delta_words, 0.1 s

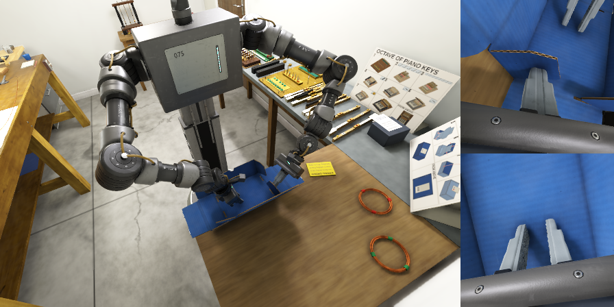R -44 794 484, 39 90 18, 44 0 -90, 24. L 111 758 519, -63 64 -44, -57 0 82, 0. Base. Camera 1632, -7 73 68, 99 10 0

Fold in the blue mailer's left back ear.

R left 1 down 13 away 1 tipleft 1 open 1 L left 29 down 10 near 25 tipaway 4 ccw 10 tipright 5 B500500500
